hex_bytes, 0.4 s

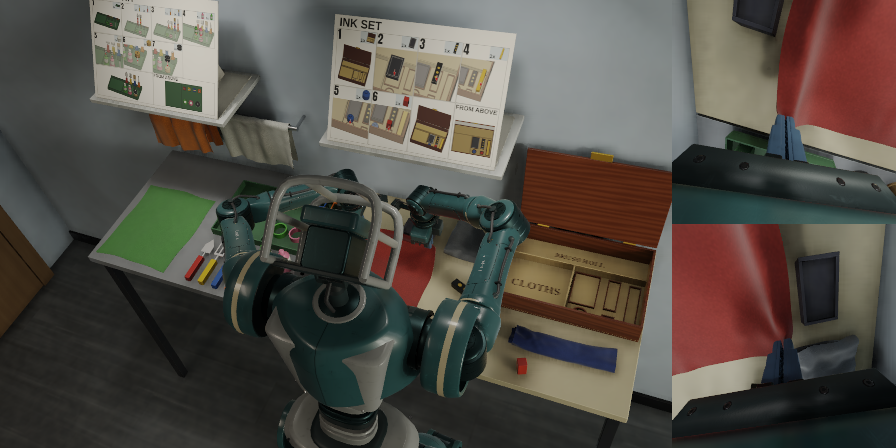R 41 1450 1169, 5 99 14, 40 -15 91, 2. L -145 1445 1250, 7 99 14, -39 15 -91, 1. Base. Camera 1512, -11 75 65, 99 15 0

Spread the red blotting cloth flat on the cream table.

7F16EF6DB6E07F87FBF6380E9256C29307E8806FFF800800800
